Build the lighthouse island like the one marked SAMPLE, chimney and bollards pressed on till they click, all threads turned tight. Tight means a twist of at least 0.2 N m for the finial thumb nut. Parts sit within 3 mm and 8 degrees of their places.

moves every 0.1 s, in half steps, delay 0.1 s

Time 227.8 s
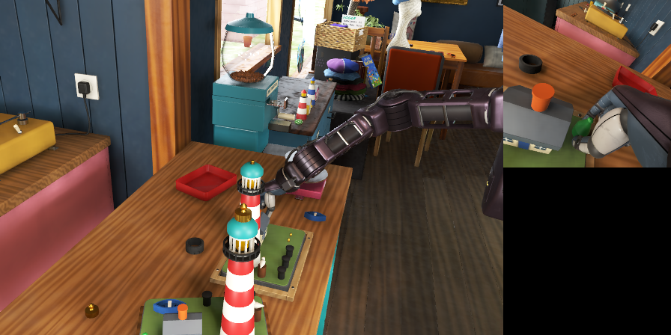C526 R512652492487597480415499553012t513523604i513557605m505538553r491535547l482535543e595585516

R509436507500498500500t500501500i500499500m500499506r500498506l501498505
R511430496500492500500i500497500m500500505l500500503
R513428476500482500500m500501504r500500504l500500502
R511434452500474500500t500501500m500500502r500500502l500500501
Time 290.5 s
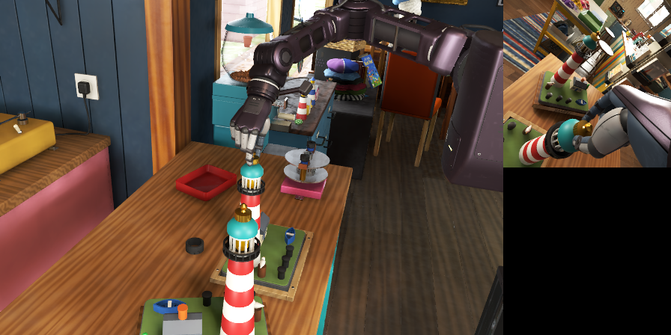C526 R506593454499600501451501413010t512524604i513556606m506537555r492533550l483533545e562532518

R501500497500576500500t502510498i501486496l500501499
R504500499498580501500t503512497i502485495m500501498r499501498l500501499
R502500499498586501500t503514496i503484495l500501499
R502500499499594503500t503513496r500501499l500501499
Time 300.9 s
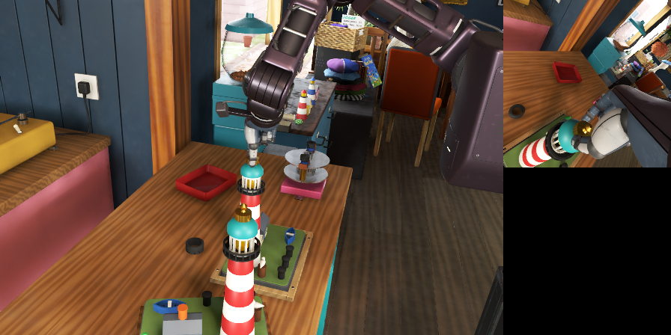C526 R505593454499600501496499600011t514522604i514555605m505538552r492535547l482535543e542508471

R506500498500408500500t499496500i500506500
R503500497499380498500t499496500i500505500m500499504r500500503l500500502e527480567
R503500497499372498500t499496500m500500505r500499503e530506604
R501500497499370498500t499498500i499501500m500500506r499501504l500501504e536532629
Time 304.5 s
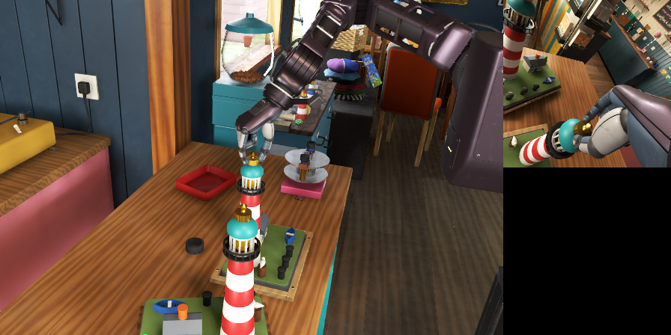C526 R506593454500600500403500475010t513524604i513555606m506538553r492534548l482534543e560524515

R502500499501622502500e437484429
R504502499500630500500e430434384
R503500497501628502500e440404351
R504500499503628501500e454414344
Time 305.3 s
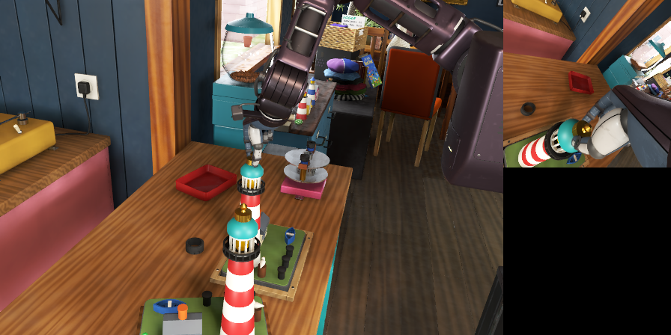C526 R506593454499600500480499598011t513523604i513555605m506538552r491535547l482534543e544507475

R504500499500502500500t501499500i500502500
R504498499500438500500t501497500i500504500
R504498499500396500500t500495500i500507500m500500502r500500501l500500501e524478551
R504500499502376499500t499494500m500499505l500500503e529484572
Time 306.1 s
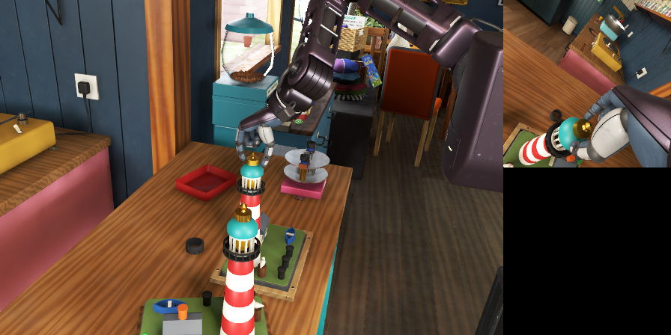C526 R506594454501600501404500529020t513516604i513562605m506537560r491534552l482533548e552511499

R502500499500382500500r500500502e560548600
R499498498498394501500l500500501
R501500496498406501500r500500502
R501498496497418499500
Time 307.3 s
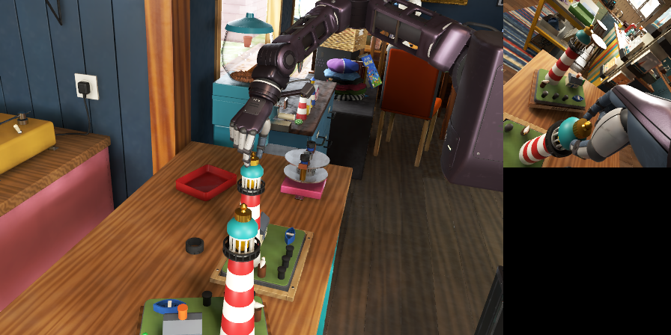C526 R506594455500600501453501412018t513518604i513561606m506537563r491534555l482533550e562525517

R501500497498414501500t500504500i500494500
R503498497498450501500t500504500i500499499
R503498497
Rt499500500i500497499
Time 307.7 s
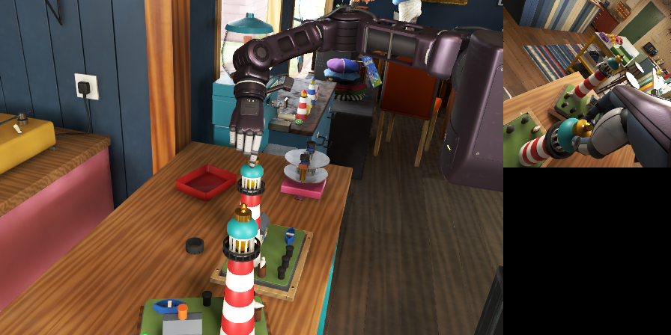C526 R506594454500600500497500400012t513522604i512557605m506537563r491534555l482533550e557539515

Rt500505499i501490499m500500499r500500499
Rt501510497i502485496m500500497r500500497l500500498
Rt502514496i503483495
Rm500500497l501500498
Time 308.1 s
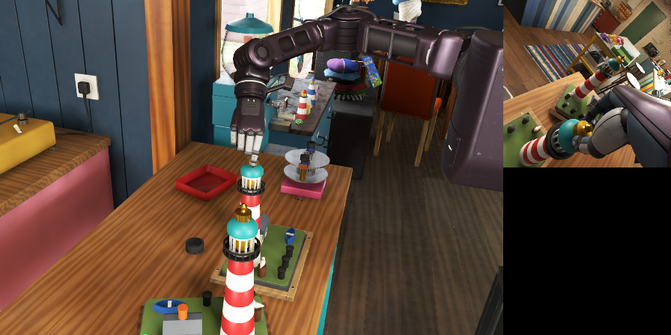C526 R506593454500600500497500400010t513523604i513555605m506537560r492534553l482533548e557539515

R502500499500528500500t501514496m500500497r500500498l501501498
R502500499500568500500r500500498e531462523
R502500499501594502500m500500497r500500498l500500498
R502500499501590502500
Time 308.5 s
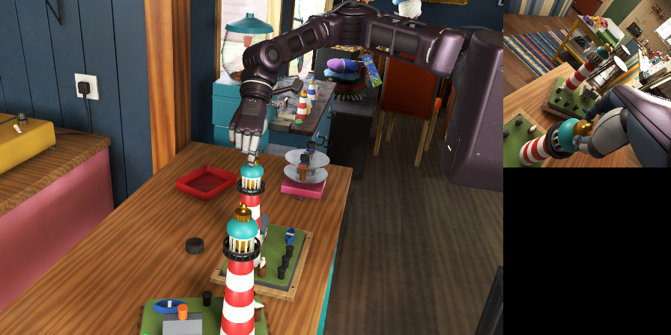C526 R506594454500600501469501405010t512524604i513555605m506537557r492534551l482534546e560536517

R502500499500578500500i502484495m500500497r500500498l500500498
R502500499500572500500e508470499
R504500499500576500500
R502500499498582501500m500501498r500501498l500501498
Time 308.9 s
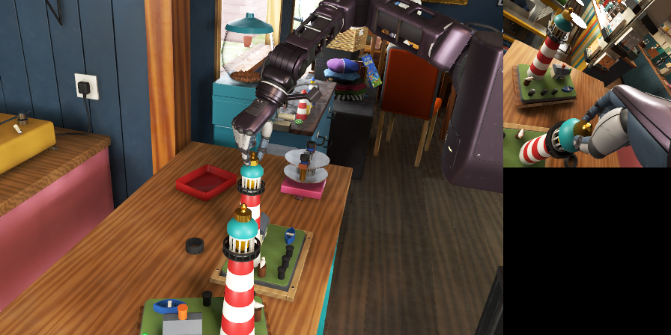C526 R506594454500600501420501440009t512524604i514556605m506537554r492534549l482534544e563525518

R502500499499588503500
R502500499501602502500
R502500499501618502500e442494442
R503500497500626500500t503512497r500501500e430444402
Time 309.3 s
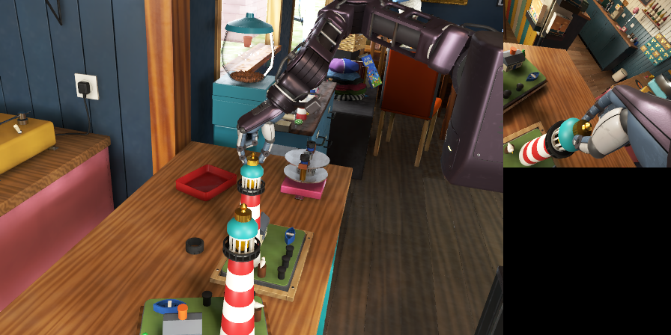C526 R506594454500600500400500494010t512524604i514556606m506538553r492535547l482535543e559528515

R503500497502628499500e431408367
R504500499502628499500e444400344
R504500499504630501500e459412332
R504500499504630501500e471450356
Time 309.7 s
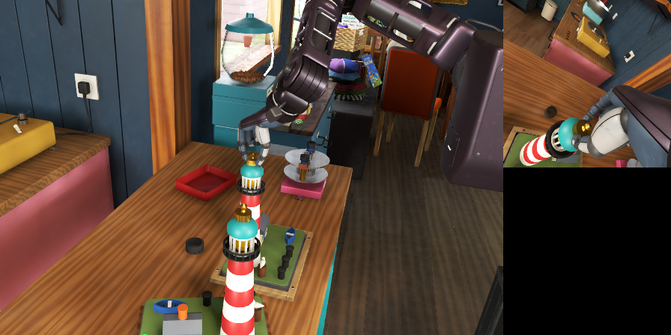C526 R506594454500600499431501572010t514523604i514555605m506538553r492535547l482535543e547514492

R502498499503626501500t500512497i501487496e475492397
R504500499500588500500t500505499i500494499
R504500499t500499500i500501500
R504500499500470500500t501497500i501503500
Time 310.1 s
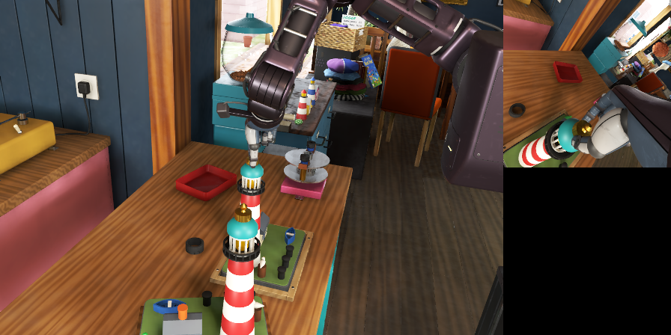C526 R506594454500600500496500600011t513523604i513555606m506538553r492535547l482535543e542509471

R504500499500414500500t501496500i501505500
R504498499502382499500t500495500i500506500m500499504r500500501l500499503
R504498499502374499500t499497500i499504500m500498506r500499505e532496593
R501500497500372500500m500498506l500499505e536528627
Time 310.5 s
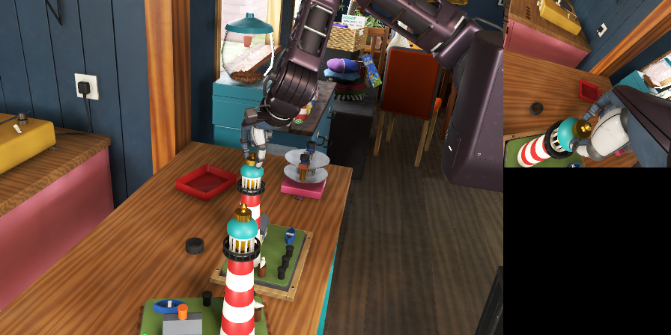C526 R506594454500600501433499575019t514517604i514562606m506537556r492535549l482534545e546506481

R501500497497372499500m499500505r500499503e546552645
R500500500500374500500m499501504r500500502e556562637
R502498499500378500500t499500500r500500502l500500501e561556614
R502498499500388500500l500500501
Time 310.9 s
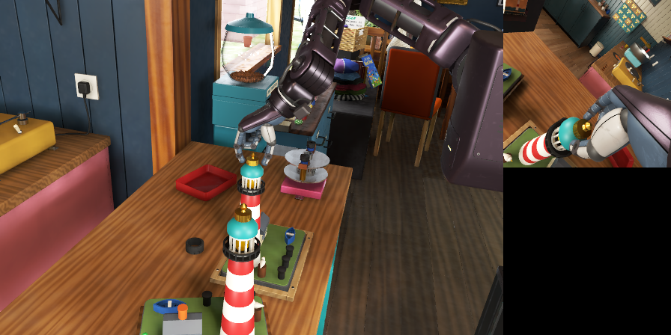C526 R506594454500600501400500507020t513517604i513562606m505537561r492534553l481534548e553513502

R501498497500402500500r500499502l501499502
R501500496499412498500
R499498496498426501500e505456477
R495496498499444503500e502484493
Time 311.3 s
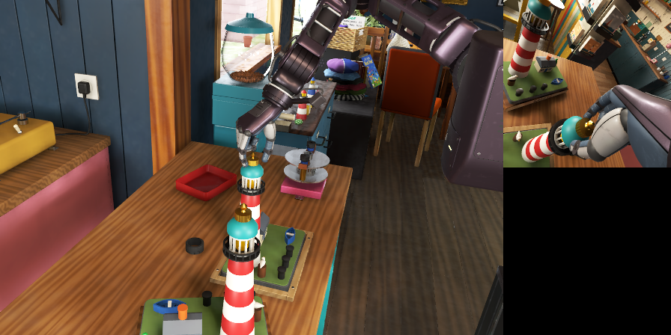C526 R507594454501600501418502443020t513517604i513562606m505537562r492533555l482533550e560514511

R496498499499454503500
R499500498500456500500e508576548
R502500499500454500500
R502500499500452500500t500505500i500495500e503588533
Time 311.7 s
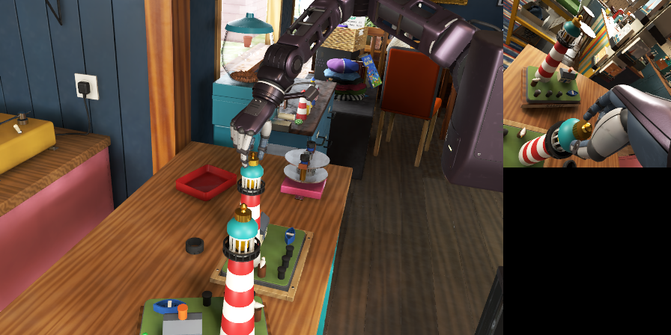C526 R506594454500600501440500420020t513517604i513562606m505537562r492533555l482533550e561518513

R501500497500428500500e491600518
R503500497502404499500t500505500i500494500
R503498497500420500500t500504500i500494500
R501498496498460501500t500504500i500499500
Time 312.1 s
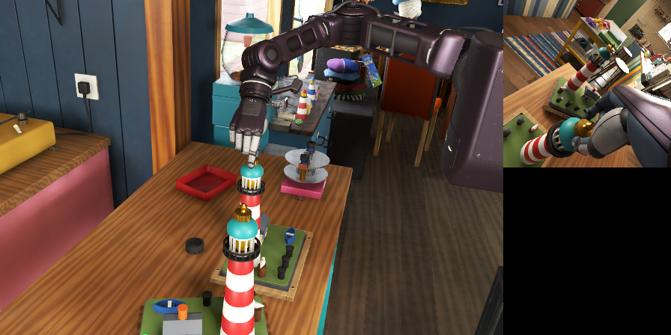C526 R506594455500600501487501401013t513522604i513558606m505537562r492533555l482533550e559536517

Rt500501500i500497499
Rt501507498i501492497l500500499
Rt501512496i502486496m500500497r500500498l500500498
R501500497502514499500t501514495i502484495
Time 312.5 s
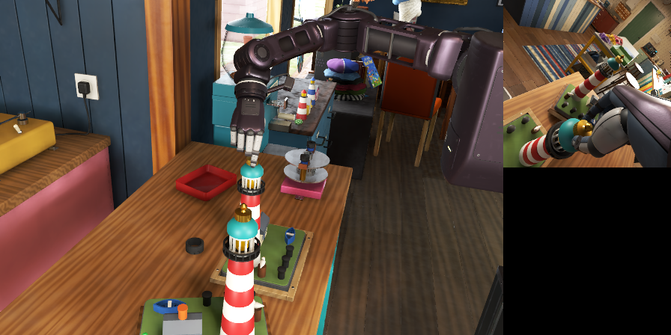C526 R506594454500600500497500400010t513524604i513556605m505537561r492533555l482533549e557539515

R501500497503554501500t501514496r500500497l501500498
R501500497503586501500m500500497l501500498e533442520
R504498499499590503500r500500498
R502498499498576501500m500500497r500500498l500500498
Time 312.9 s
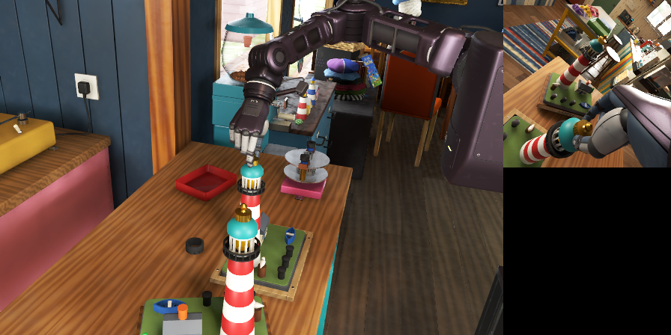C526 R506594454500600502459501409010t512524604i513556605m505537558r492533552l483533547e561534518

R502500499498570501500e507444489
R503500497500570500500t503513496m500500498r500500498l500500498
R503500497500574500500
R501500497500576500500m500500498r500501498l500501498
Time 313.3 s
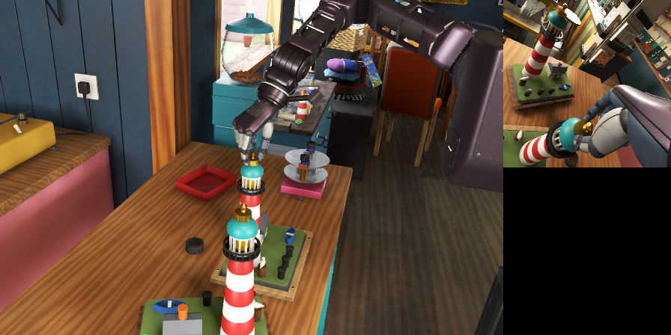C526 R506594454500600501420501439009t512524604i513556605m505537555r492533550l482533545e563522516

R501500497501586502500
R501498497501602502500
R503498497501614502500e444496443
R502500495500616500500m500501499r499501499l500501499e436452408
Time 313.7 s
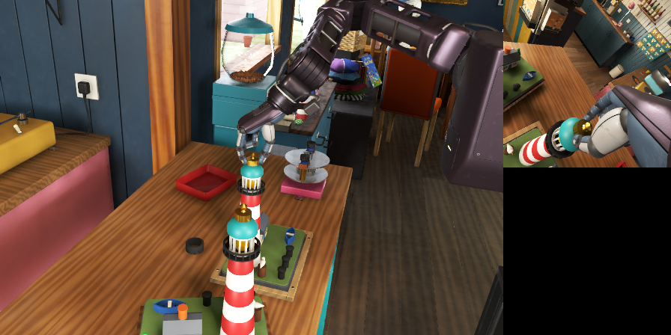C526 R506594454500600500400500498009t513525604i513556605m505537554r492534548l482534543e558526514

R503498497501586502500e452448415
R504498499503542501500
hold
R504500501502502499500
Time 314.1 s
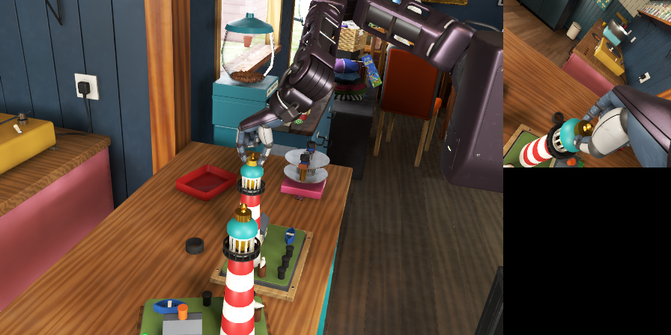C526 R506594454499600500410499544010t512524604i513556605m505538553r491535547l482535543e549519500

R504498501r500501500
hold
Rt502509498i501490498
Rt500502500i500498500r500499500e501490496
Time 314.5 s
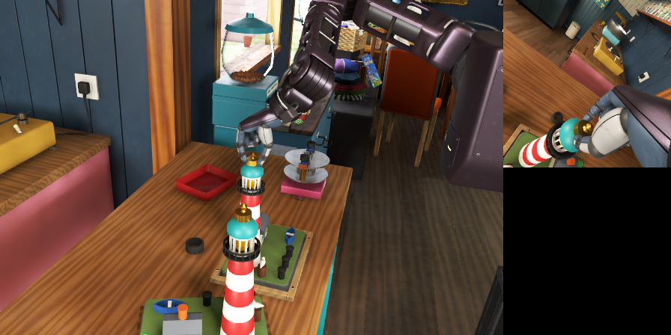C526 R506594454499600500411499545010t512524604i513556605m505538553r492536547l482535543e549519500

Rt500498500i500501500
Rt500497500i500503500e502486495
R502500499499486498500t500494500i500505500m500500501r500500501l500500501
R502500499499446498500t500494500i499505499m500499504r500499503
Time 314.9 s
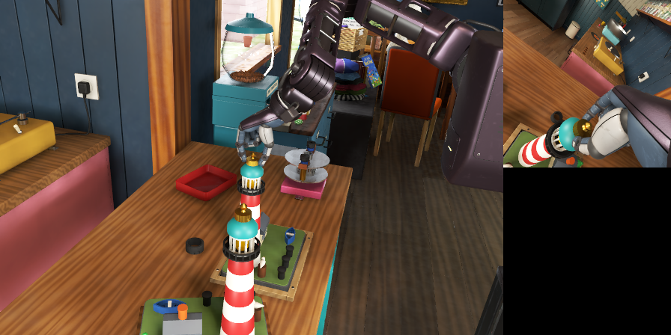C526 R506594454499600500410499544014t512522604i513559606m505538553r492535547l482535543e549517499

R504500499500410500500m500498506l500499503e546500560
R504500501500390500500i500501500m500499506r500499505l501498504
R502492499500398500500m500500505r500500504l501499505e549508557
R501478497501436502500m500500504r500500503e537508540
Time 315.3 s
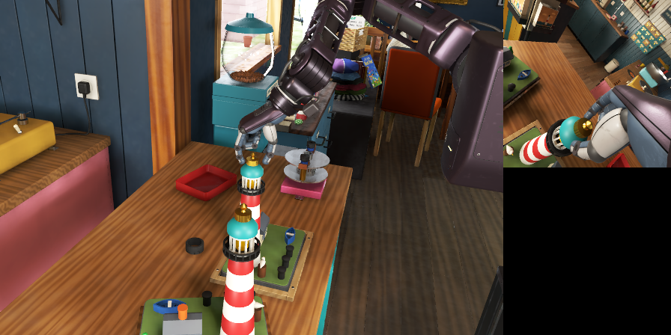C526 R507594455500600501402500478021t512517604i513563605m505536560r492533553l482533547e559517511

R500466494501472502500r500500503l500500502e520496516
R500474494505486502500r500500502l500500502e509484501
R501486496510484503500
R501496497512480504500
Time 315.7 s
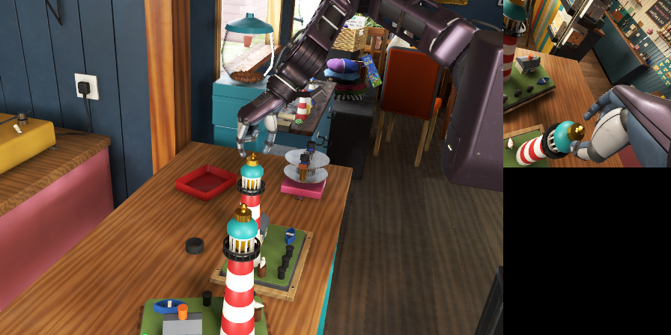C526 R506589454499600503407500464021t512516604i513563605m505536562r492533555l482533550e562516513

R503498497513476506500
R502500495515472507500
R502500495518468509500e501504502
R502500493517466511500
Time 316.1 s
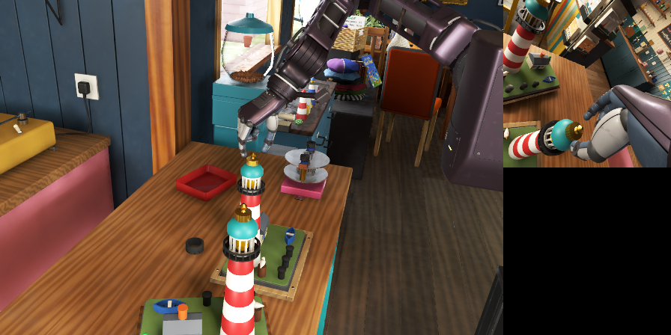C526 R506589454493599512415500448021t512516604i513563605m505536562r492533555l482533550e562514512

R502500495517466513500
R505500496515466514500
R505500496515466514500
R503500497513464514500
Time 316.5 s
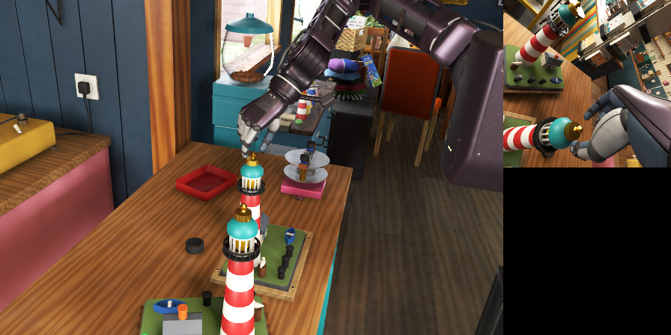C526 R506589454480596519430500429021t512516604i513563605m505536562r492533555l482533550e562514512

R503502497513464514500
R503502497512466517500
R503500497510466518500
R506502498508466518500
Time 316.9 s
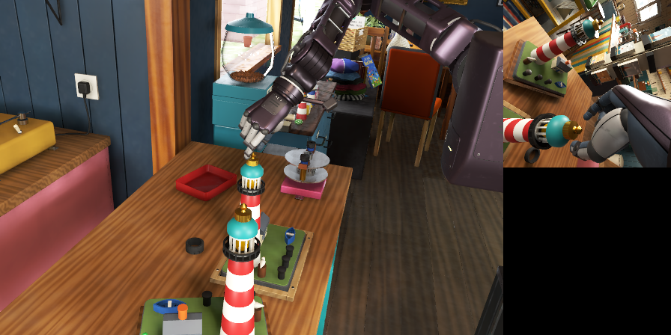C526 R506589454465591521449500414021t512516604i513563605m505536562r492533555l482533550e563514513

R506502498508466518500
R504502499508466518500
R503500497507466519500
R504500499505466520500
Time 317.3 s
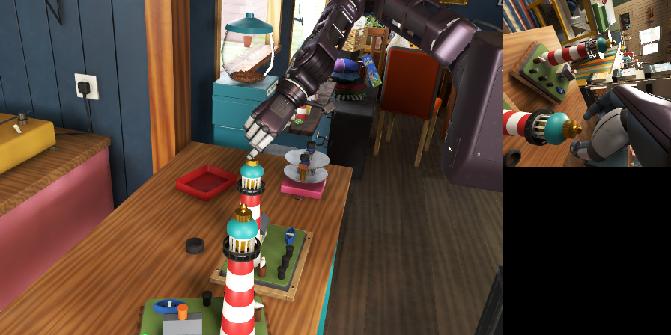C526 R506589454449584516471500404021t512516604i513563605m505536562r492533555l482533550e566516516

R504502499505466520500
R503502501503464520500
R502502499503464520500
R502502499500466519500
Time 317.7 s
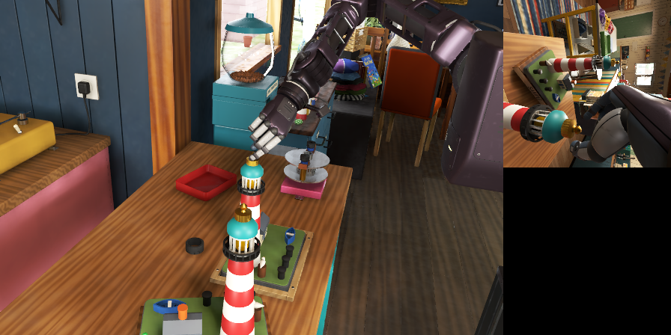C526 R506589454435576503495500400021t512516604i513563605m505536562r492533555l482533550e568519519

R502502499498466520500
R503502501498466520500
R503502501498466520500
R501502502496466520500
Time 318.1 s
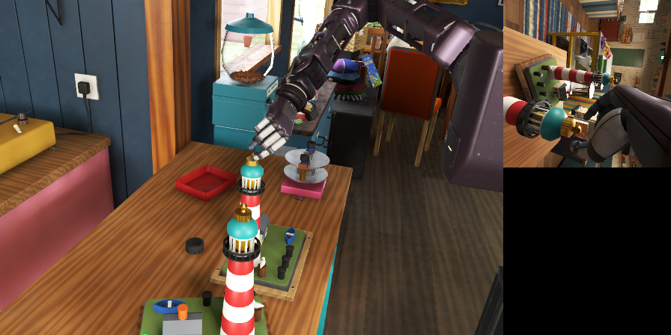C526 R507589454426566486519501402021t512516604i513563605m505536562r492533555l482533550e571522522

R501502502494466519500
R501500502494464519500
R500502500491464518500
R500502500491466518500
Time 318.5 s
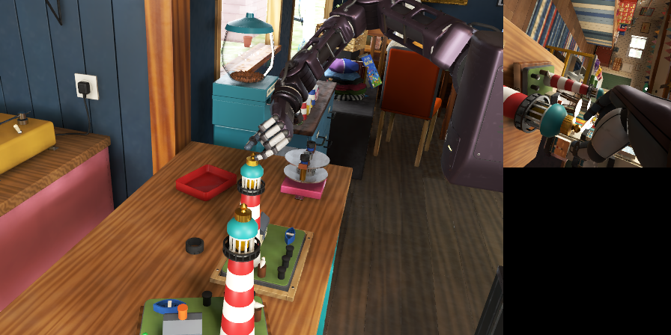C526 R506589454424554462545501411021t512516604i513563605m505536562r492533555l482533550e571527524

R498502501489466517500e499546509
R498502501489466517500
R499504503489466517500
R498502501488466515500
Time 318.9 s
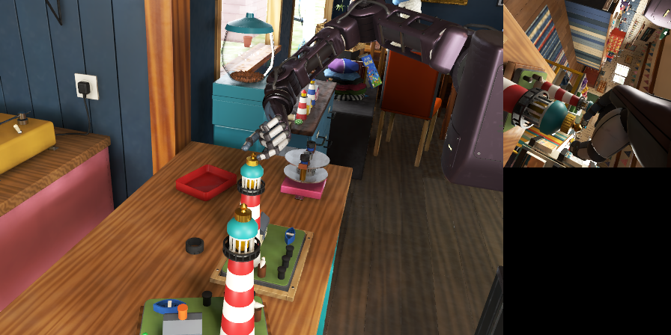C526 R506590454429543444563500422021t512516604i513563605m505536562r492533555l482533550e571534525

R497502499486466513500
R497502499486466513500
R498502501486466513500
R498502501485468512500
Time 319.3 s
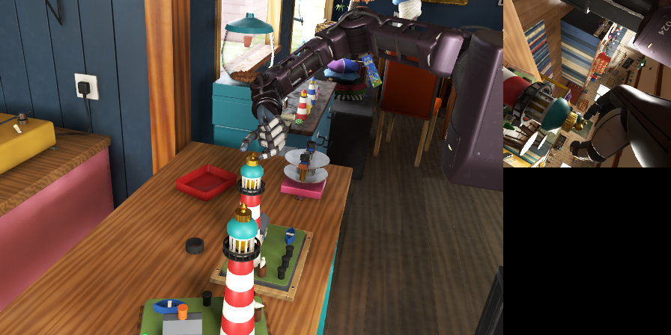C526 R506590454442530425579501439021t512516604i513563605m505536562r492533555l482533550e566540523

R499502498486472509500
R499502496487478506500
R499506498491482505500
R501520497495488504500
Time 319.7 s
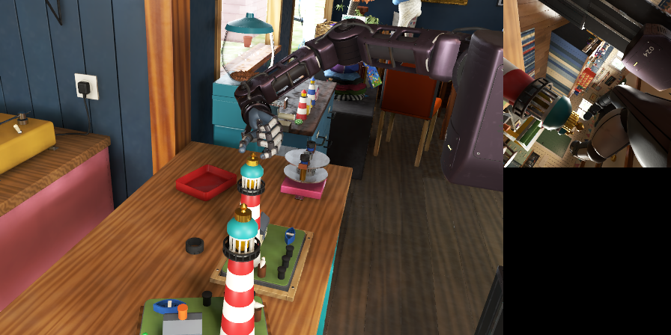C526 R506590454457519412590500456021t512516604i513563605m505536562r492533555l482533550e559547517

R501526497
R501520497
R501506497500500500500
hold
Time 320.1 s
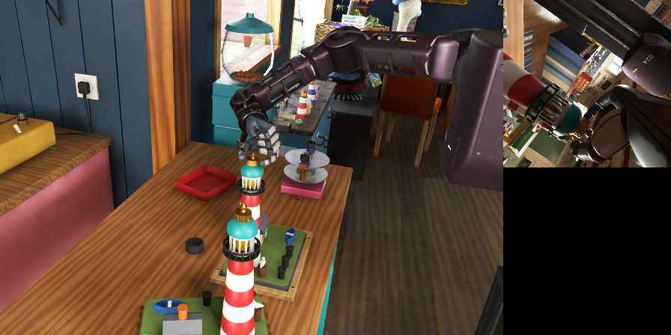C526 R506594454459518411591501458021t512516604i513563605m505536562r492533555l482533550e558550515

hold
R498506494
R497510491t501504501i500495500
R496508489
R496502489t500505500i499495500
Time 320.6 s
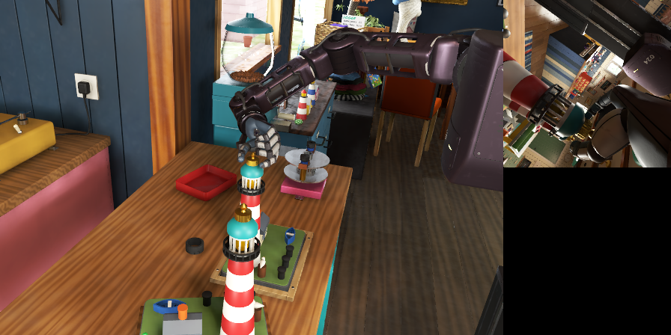C526 R506595454459518411591501458019t512517604i513562606m505536562r492533555l482533550e557551515

R496500489t500506500i500494500
R498500488t500506500i500494500
R495500487i500494500
R495500487t500505500i500494500
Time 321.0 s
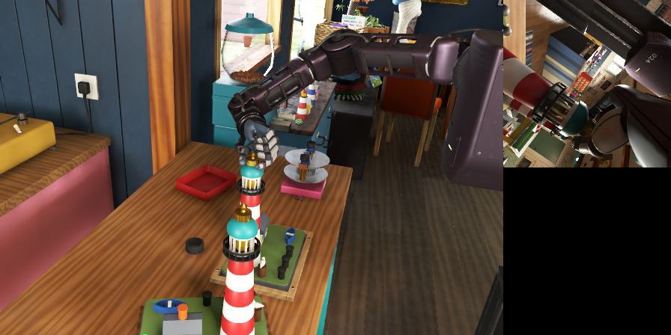C526 R505595452459517411591501458009t513524605i513555606m505536561r492533555l482533550e556552514

R495500487t500506500i501494500
Rt500506500i501493500
R498500488t500503499i501496499
Rt502519493i503481492m500500501r500500499l500500499
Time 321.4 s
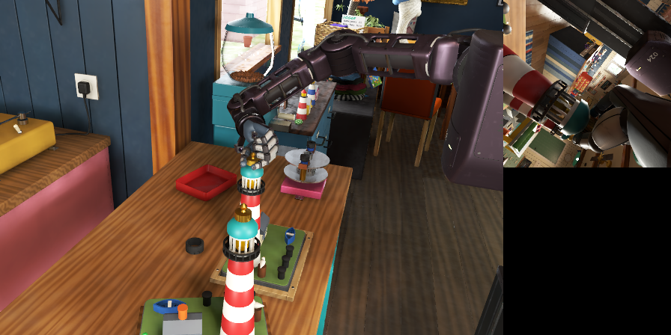C526 R505595451459517411591501458004t513527606i513550607m505536560r492533555l482533550e556552513

R496500489t504534481i507467479m500500499r500500498l500500498
Rt507543471i509462470m500500498r500500497
Ri508466474m500500498l501500498
R498500494500502500500t506538475i507470478m500500499r500500498l501500498
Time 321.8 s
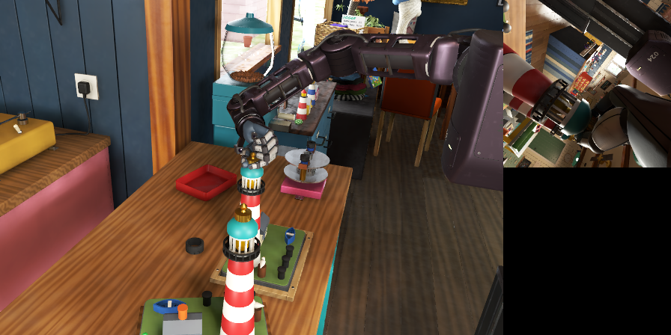C526 R504595450459517411591501458000t513532603i515541602m505538556r492533553l482533548e556552513

R499500496500514500500m500500499r500500498
R499500496502530499500r500500498l500500498
R499500498502538499500e541488539
R499500498500540500500r500500498l500500498
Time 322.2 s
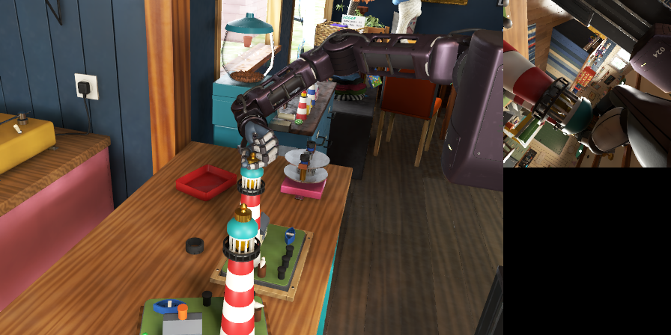C526 R504595450447517417585501447000t513532603i515541602m505541554r492533551l482533546e561551518

R499500498500540500500
R499500498499540498500t506535478i506473482m500498500r500501498l500501498
R499500498500538500500t505532481i505476485
R500498500500538500500t506533481
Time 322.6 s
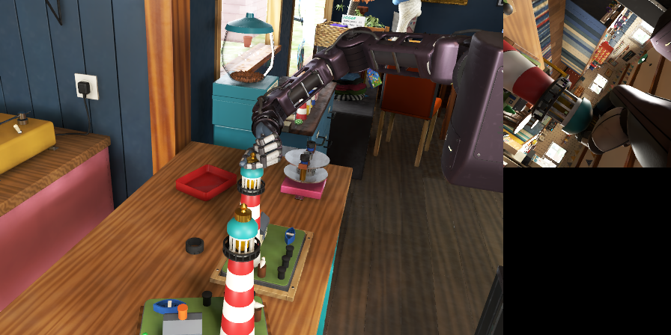C526 R503595451429517432569501428000t513532603i515541602m505540554r492533549l482533544e567551523

R500498500500540500500t507537477i506473481r500501499l500501499
R500498500499540498500t507538475i507472480m500498500
R500498500499540498500
R500498500500540500500m500498500r499501499
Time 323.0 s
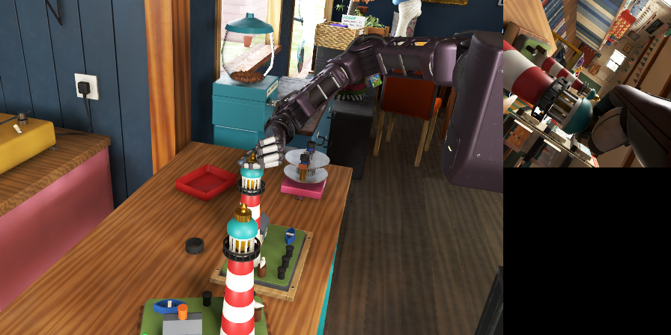C526 R502595452413516453548501412000t513531603i515540602m505540553r492535548l482535543e576556527

R502498499502538499500
R502498499501536497500t507539474i506475481
R502498499499536498500
R504498499500536500500
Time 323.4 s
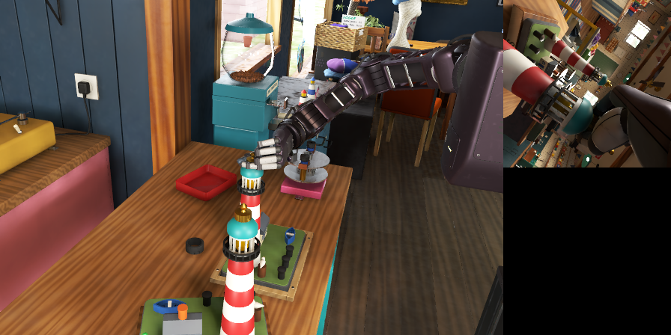C526 R501595453403517480520501402000t513531603i515539601m505539552r491536547l482535543e587573527

R504498499500538500500t508539474i506476483r500501500
R504498501498540501500
R504498501497540499500e538600432
R504498501497540499500
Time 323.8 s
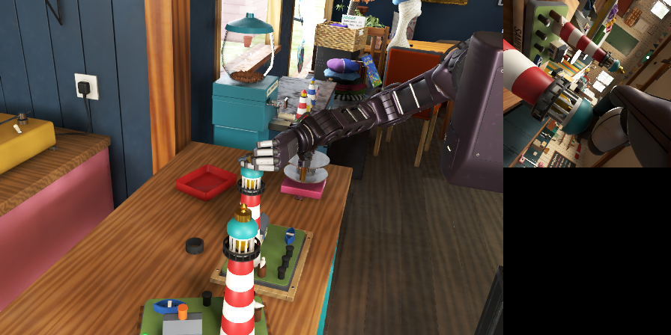C526 R501595454401516502498501400000t513531603i515539601m505539552r491536547l482535543e593588520

R504498501498542501500
R504498501498542501500
R504498501500542500500
R504498501500542500500
